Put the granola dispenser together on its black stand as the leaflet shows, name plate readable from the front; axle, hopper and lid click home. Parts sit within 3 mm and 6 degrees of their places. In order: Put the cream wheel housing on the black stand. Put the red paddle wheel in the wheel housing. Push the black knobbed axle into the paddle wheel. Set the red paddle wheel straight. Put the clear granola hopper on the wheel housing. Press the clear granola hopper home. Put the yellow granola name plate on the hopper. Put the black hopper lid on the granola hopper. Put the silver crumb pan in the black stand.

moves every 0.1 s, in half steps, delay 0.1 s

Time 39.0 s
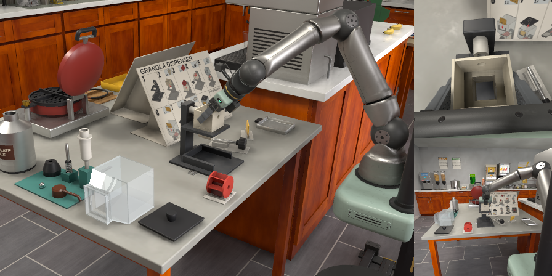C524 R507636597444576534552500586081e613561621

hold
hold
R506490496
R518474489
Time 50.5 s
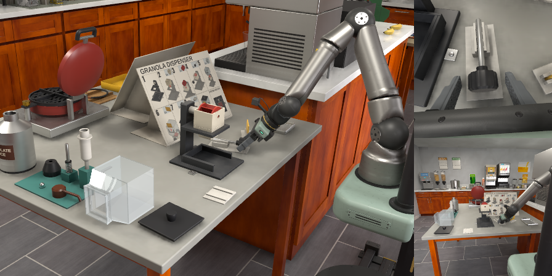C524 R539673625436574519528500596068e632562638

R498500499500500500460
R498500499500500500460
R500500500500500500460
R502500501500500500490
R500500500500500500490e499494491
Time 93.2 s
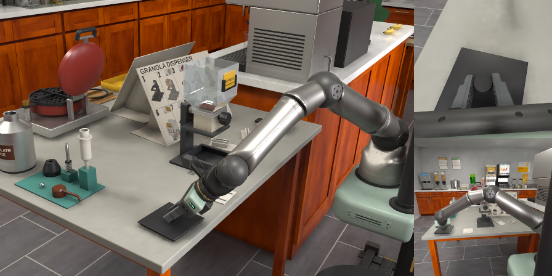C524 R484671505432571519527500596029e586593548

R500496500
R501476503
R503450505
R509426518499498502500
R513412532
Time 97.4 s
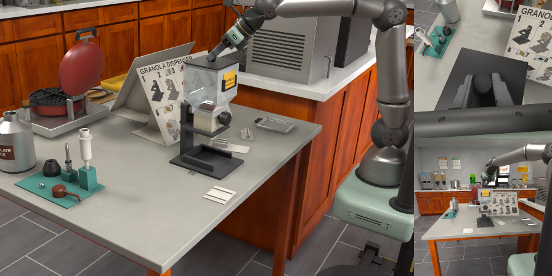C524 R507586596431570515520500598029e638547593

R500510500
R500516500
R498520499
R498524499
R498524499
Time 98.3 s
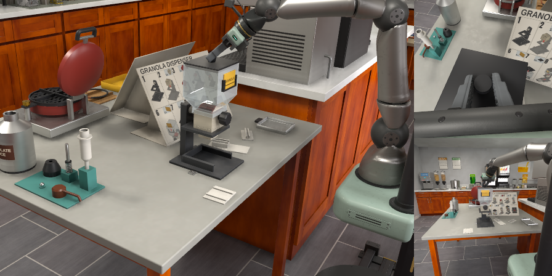C524 R507587597430570515520500598029e638547593

R501496498
R498494499
hold
hold
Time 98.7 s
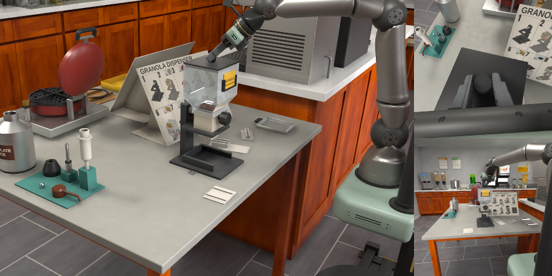C524 R507586596431571515520500598029e638548593

hold
R500500500500500500500
hold
hold
hold
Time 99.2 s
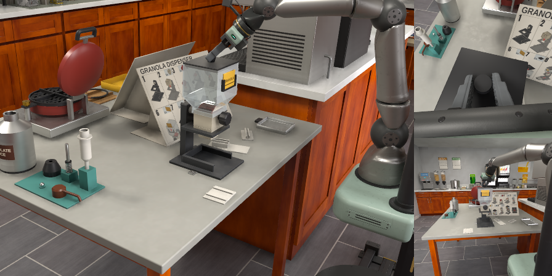C524 R506587596431571515520500598029e637548593

R500500500
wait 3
R500500500500500500519
hold
hold
R506486500
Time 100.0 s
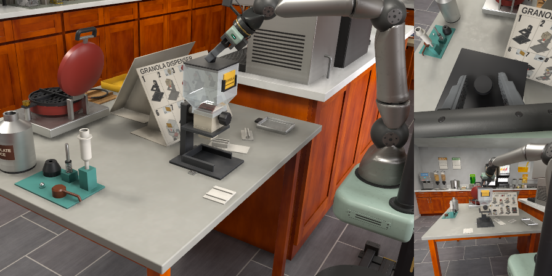C524 R506586596431571514520500598048e637548593

R515462499
R528448509499508502500
R541452528500518500500
R556476554501530498503
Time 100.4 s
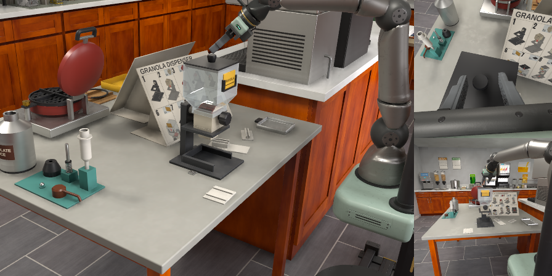C524 R512577599432571519527500596048e642547592

R565502578501538498500
R566524592501542498500
R561540594501544498500
R554554590501544498500
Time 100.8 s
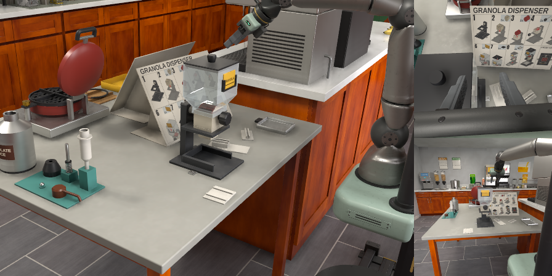C524 R526581618442572539555500583051e651546591

R547564587501544498500
R540574583501544498500
R535580579500546500500
R530584573500546500500
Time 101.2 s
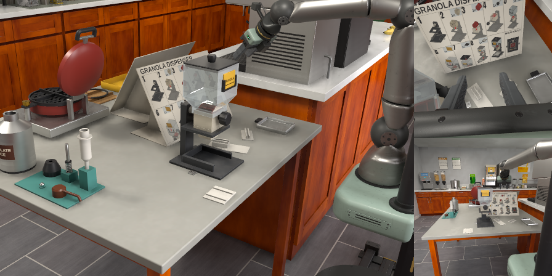C524 R535595635456572554577499564051e651546591

R527586572501544498500
R525588570503544499500
R524588567502546501500
R526588568502546501500
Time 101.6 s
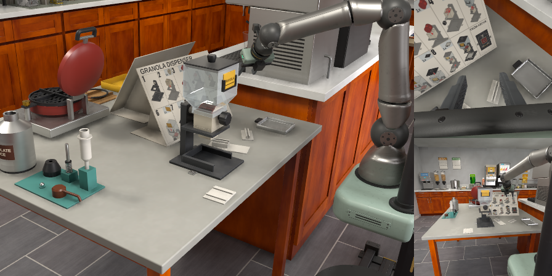C524 R542617653480571567596499529051e638548597

R527586570502544501500
R530584569502544501500
R534582568503546499500
R536580569504546499500
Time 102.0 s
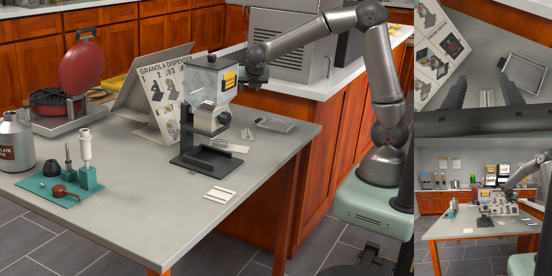C524 R548636668505570571600499495051e623553605

R538580570504544501500
R540578568502544501500
R540574564503544499500
R532564551503536499500
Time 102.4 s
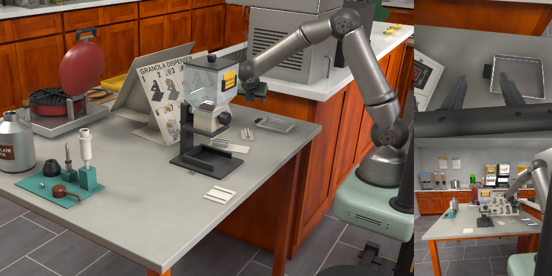C524 R557653683529569567592499461051e609562614

R522548535502524501500
R513526519500514500500
R504510508500506500500
hold
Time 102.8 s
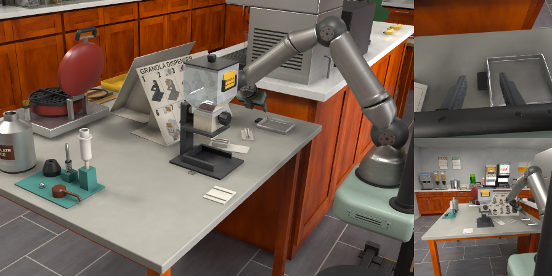C524 R560660689537568563586499449051e604566619

hold
R501520504
R503540509
R505548510
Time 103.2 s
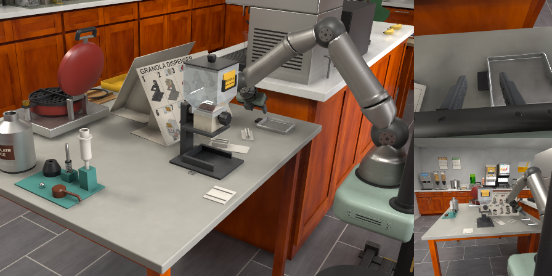C524 R560665690537568563586499449051e602568620

R505546510
R505542510499500502500
R504536508
R503520503
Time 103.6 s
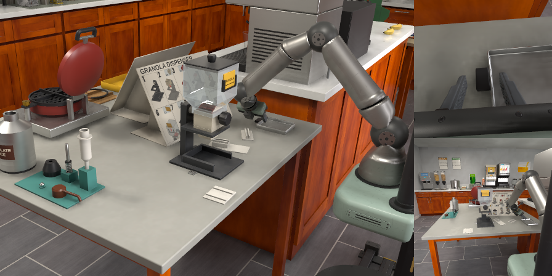C524 R562674692537569563586500449051e598572622

hold
hold
hold
R500500500500500500460
R500500500500500500460
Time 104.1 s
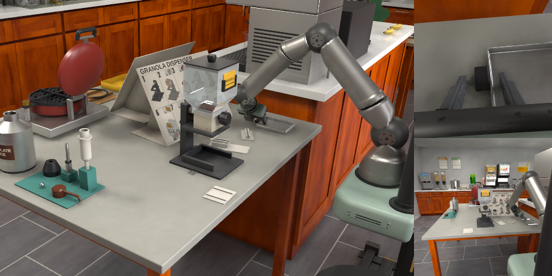C524 R562675692537569563586500449051e598572623

R500500500500500500460
R500500500500500500490
R500496500500500500490
R501478498501504504490
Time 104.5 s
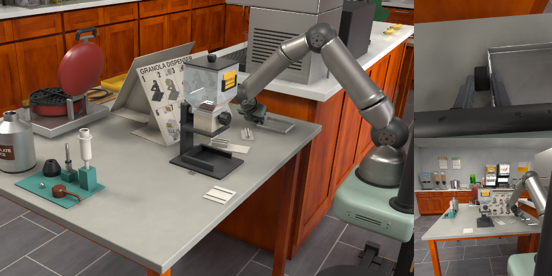C524 R562675692537569563586500449025e598572622

R500456494499510510500
R501440484497522522500
R503434473497532533500
R505436460497540535500
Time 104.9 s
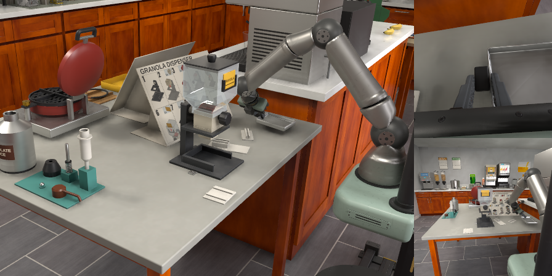C524 R562664689535574558579510439025e606565619

R507446448496544532500
R508456437494544530500
R509462429494546530500
R506472424491548527500
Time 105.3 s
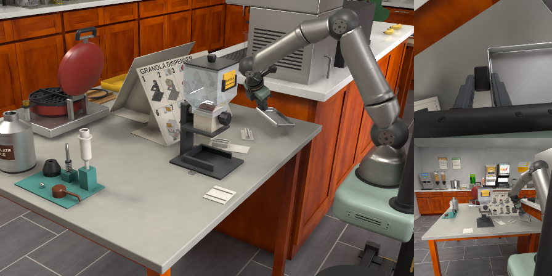C524 R563653677531584544550525417025e616558613

R506484420488550523500
R506494418487550521500
R509500417485550518500
R508506418484550518500
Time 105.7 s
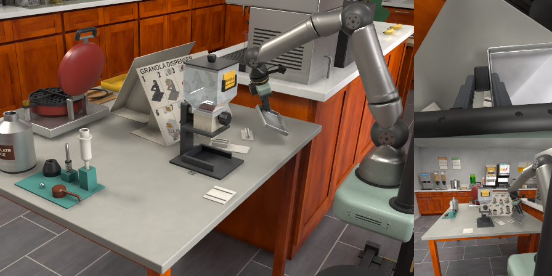C524 R565650659528593525510523403025e622554609

R510510419482550515500
R512512420482550515500
R515512418480550515500
R516510419479550512500
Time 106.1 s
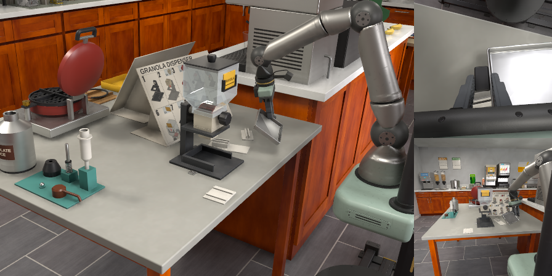C524 R567651644523597506475512404025e626552606

R518508422477550511500
R516506421477550511500
R514506420476550509500
R509506421477550507500
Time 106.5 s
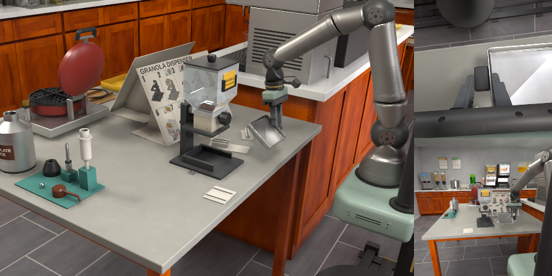C524 R571653624510598481437492423025e636548601

R505506422475550504500
R499508420475550504500
R492510422476550503500
R488514422475550500500
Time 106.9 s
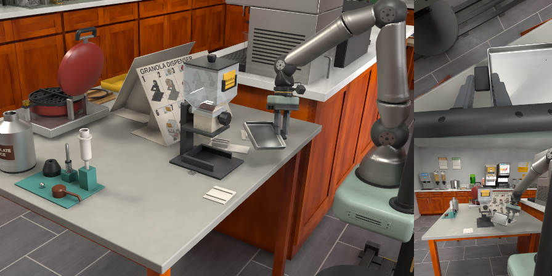C524 R572655608497594465415479451025e641547599

R483520425474550496500
R478522427473548493500
R473524430472548491500
R470528433470546488500
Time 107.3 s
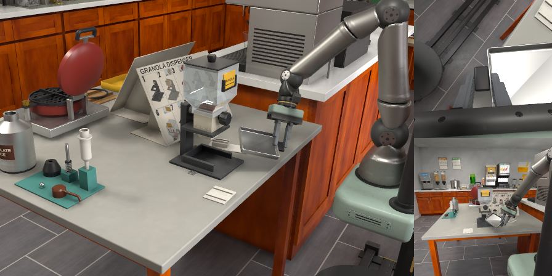C524 R567659589482585450403477496025e639548598

R469530435468544487500
R468532439469542485500
R468530443470536484500
R475524454475528487500
